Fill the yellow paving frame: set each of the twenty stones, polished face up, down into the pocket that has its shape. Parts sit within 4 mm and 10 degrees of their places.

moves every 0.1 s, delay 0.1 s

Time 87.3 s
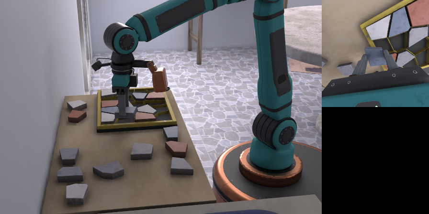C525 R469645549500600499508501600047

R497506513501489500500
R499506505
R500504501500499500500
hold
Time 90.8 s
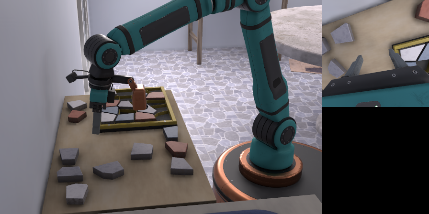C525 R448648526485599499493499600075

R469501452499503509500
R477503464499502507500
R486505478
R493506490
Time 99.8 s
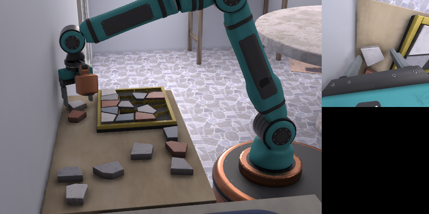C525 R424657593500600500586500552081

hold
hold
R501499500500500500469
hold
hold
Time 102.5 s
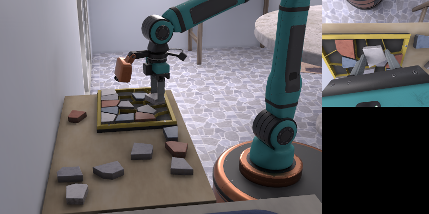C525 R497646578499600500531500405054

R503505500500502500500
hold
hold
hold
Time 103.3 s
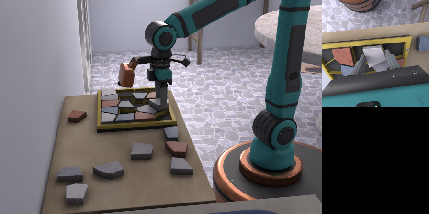C525 R498651578500600500527500404054

R501509501
R501506501
R501502500
hold
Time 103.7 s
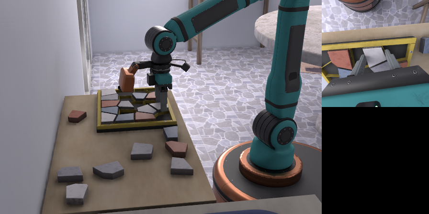C525 R498655578500600500527500404054

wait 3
R501499500
hold
hold
R500500500500500500510
R500500500500500500509
hold
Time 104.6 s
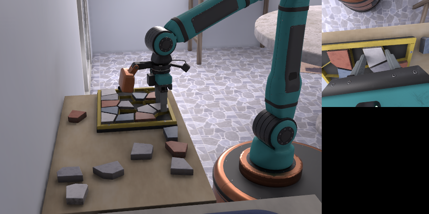C525 R498655578500600500527500404062

hold
R501496501
R501492501
R502487499
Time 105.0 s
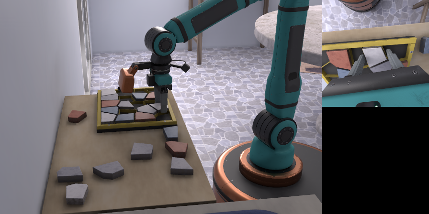C525 R498655578500600500527500404063

R502485496
R503485487
R505488474
R508492459500499500521
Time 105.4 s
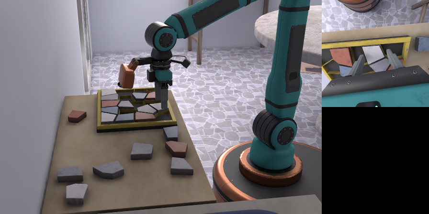C525 R499651577500600500527500404063

R510496446
R511498439
R512499435499499500500
R512500440
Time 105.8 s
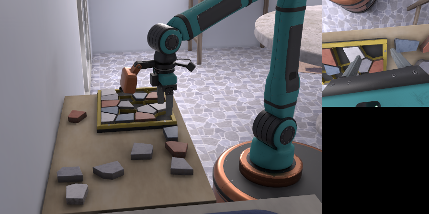C525 R502648558500600501528501404084

R510502447499499500500
R507505461
R505507476
R503508489
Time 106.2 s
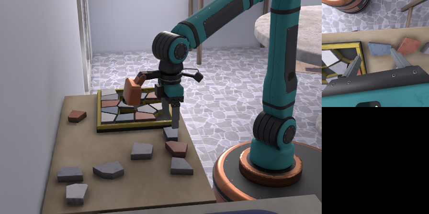C525 R505649539500600501529501404084

R502508497
R501506500
hold
hold
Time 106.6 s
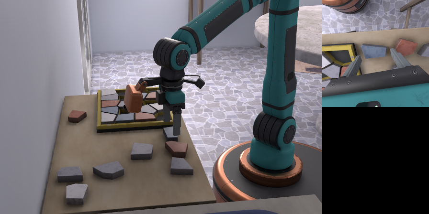C525 R506652535500600500529500404084

hold
R500504501
R501509501
R501512501
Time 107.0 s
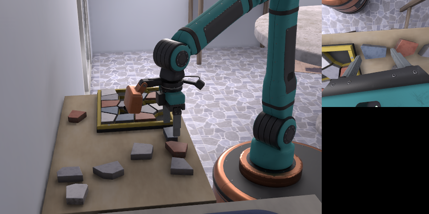C525 R506654535500600500529500404084

R501510500
R501506501
R501502501
hold
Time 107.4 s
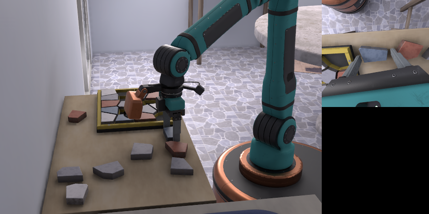C525 R506658535500600500529500404084

hold
R500499500500500500484
hold
R501499501
hold
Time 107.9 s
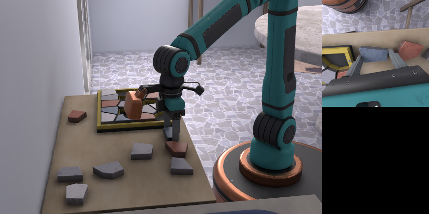C525 R506658535500600500529500404073

hold
hold
R501490501
R501481501
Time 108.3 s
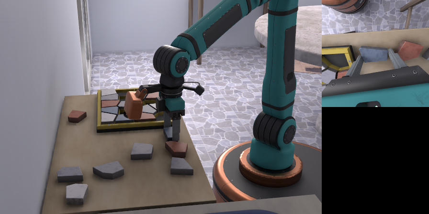C525 R506658535500600500529500404072

R500472503500497500500
R499470509500493500500
R496474521500483500500
R494481534500472500500
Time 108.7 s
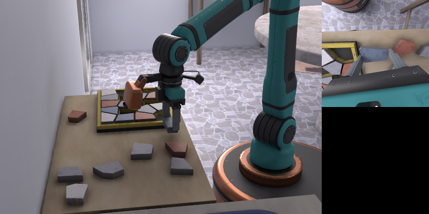C525 R506650536500600500533500405072

R492489547500461500500
R490494555500454501500
R489497559500451501500
R489498560500450500500
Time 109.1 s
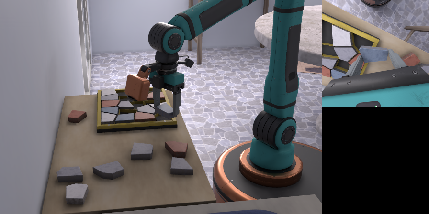C525 R502645554500600500576500435072

R489499560501449500500
R489499560501449500500
R489499557500452500500
R490501551500457500500
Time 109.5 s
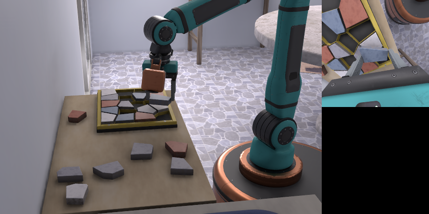C525 R497645576500600500600500495072

R492503540501466500500
R496505526501478501500
R498506513501489501500
R500506505
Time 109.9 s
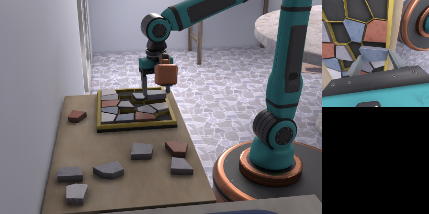C525 R494647589500600500595500533072

R501505501500498500500
R501502500
R501499500500500500500
hold
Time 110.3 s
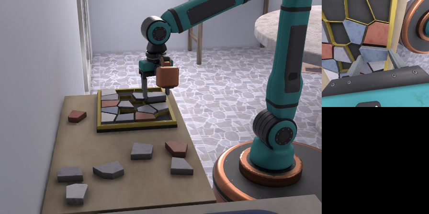C525 R494649590500600500593500537072

hold
hold
R500504500
R501509500
R501513501
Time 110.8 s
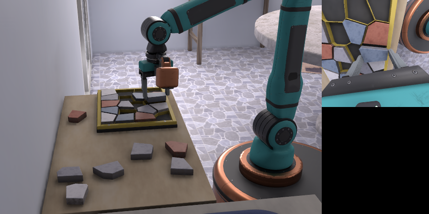C525 R494649590500600500593500536072

R501512501
R501509501
R501506500
hold
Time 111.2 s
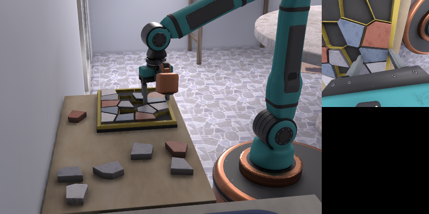C525 R494654590500600500593500536072

hold
hold
R500499500500500500510
R500499500500500500509
hold
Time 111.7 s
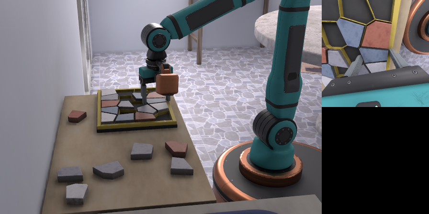C525 R494655590500600500593500536083

hold
R501497501
R501493501
R501488499
R501484495500501500500
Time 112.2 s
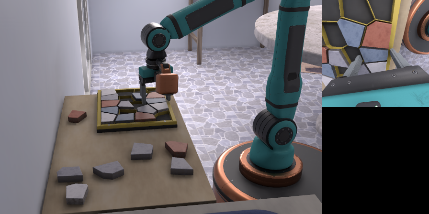C525 R494654590500600500593500536081

R499484484500503500500
R497487470500505500500
R494492453500508500491
R492496439500510500500
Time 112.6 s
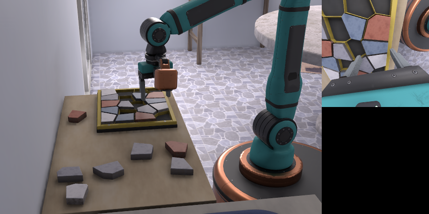C525 R494649584500600500594500533081

R491498430499512500500
R491499426499512500500
R491499425499512500500
R491499424499512500500
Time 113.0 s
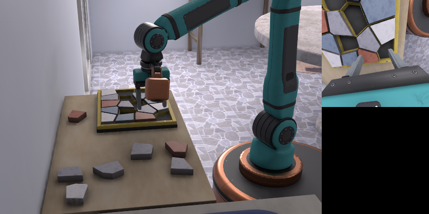C525 R490648560500600500598500519072

R491499425499513500500
R491499426499513500500
R491500431499511501500
R493502440499510501500
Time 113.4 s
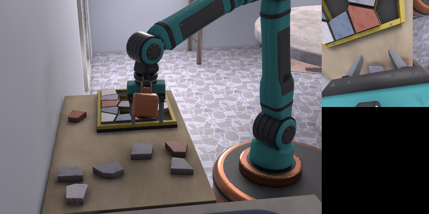C525 R487648532500600501600500503072

R495505455499507500500
R497507473499505500500
R498508488
R500508497
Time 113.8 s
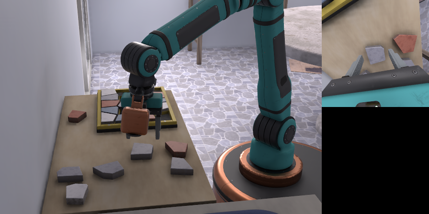C525 R485650513500600500600500493072

R501506500
hold
hold
hold
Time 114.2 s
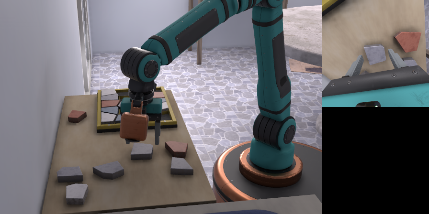C525 R485653512500600500600500492072

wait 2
R501503501
R501508501
R500511501
R500510500
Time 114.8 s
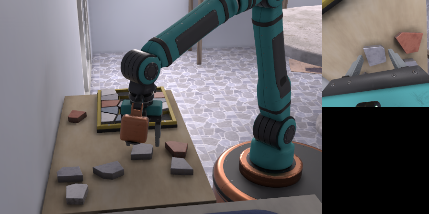C525 R485655512500600500600500492072

R500506500
hold
hold
R501499501500500500482
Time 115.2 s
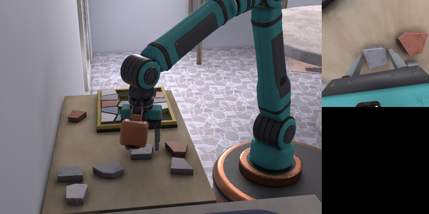C525 R485658512500600500600500492072

hold
hold
hold
hold
R501498501500500500496
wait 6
R501489501
R501480502
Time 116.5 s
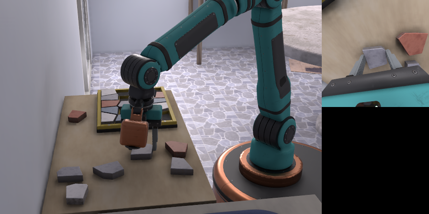C525 R485658512500600500600500492058

R501471505500501500500
R500468510500503500500
R498473523500509500500
R494480538500515500500
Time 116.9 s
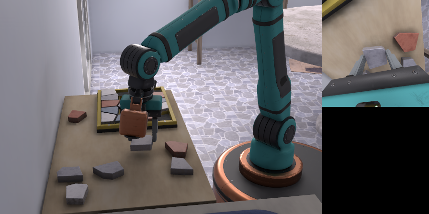C525 R485649514500600500600500491058

R492488555500521500500
R490493565500524501500
R490497572500526501500
R489498573500527500500
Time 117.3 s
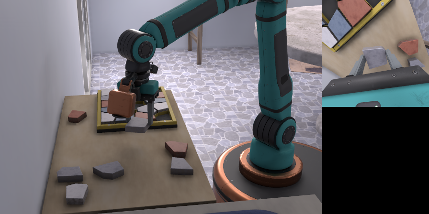C525 R482644528501600500596499471058

R489498574501528500500
R489499574501528500500
R490499575501528501500
R490499575501528501500
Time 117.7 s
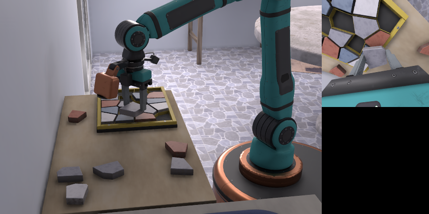C525 R477644558500600499577499436058

R489498575501528500500
R489498574501528500500
R489499574501528500500
R489500572501527500500
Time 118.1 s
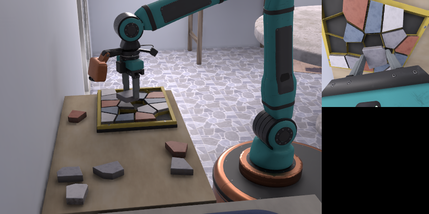C525 R472644586500600499549499413058

R491501565501524500500
R492502554501520500500
R495504536501513501500
R497506520501507501500
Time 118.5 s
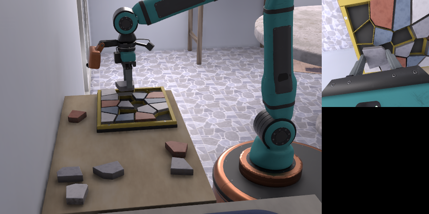C525 R468645607500600499522499402058

R500507508
R500506503
hold
hold
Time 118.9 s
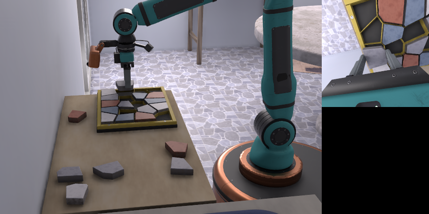C525 R467648615500600500513500401058

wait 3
R501499499
hold
R501499499
hold
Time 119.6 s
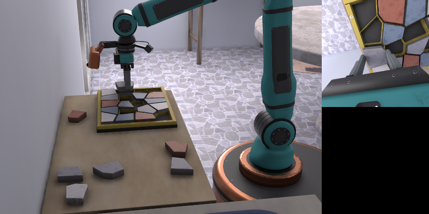C525 R467648615500600500513500401058

hold
R501504500
R501509500500501500500
R500513500
R500512500
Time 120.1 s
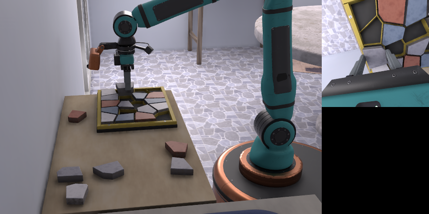C525 R467649614500600500513500401058

R501509500
R502505500
R501502500
hold
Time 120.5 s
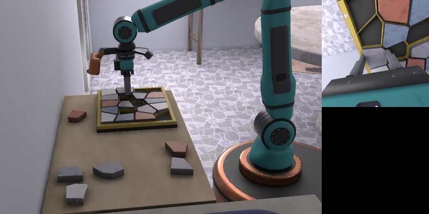C525 R467654614500600500512500401058

hold
hold
R501499500500500500510
R501499500500500500509
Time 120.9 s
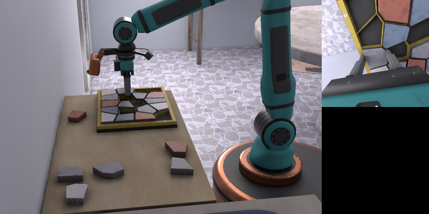C525 R467655614500600500512500401061

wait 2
R501496501
R501492501
R500488499500498500500
R498485497500496500500
